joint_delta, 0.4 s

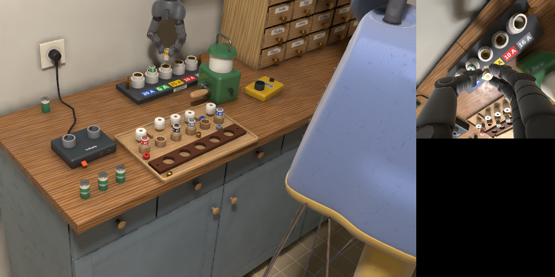R joints 124 27 -127 102 -64 26 -47, 783 -144 1003, 0 1 -100, -88 -47 0, 11, tips 0 -17 177, 15 16 178, -15 18 178. Torso joints 630. Camera -201 1221 1817, 41 -71 -57, -83 -55 9

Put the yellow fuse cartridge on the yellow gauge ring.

R470518515478475475442489t500504499i500497499m500496499 T498
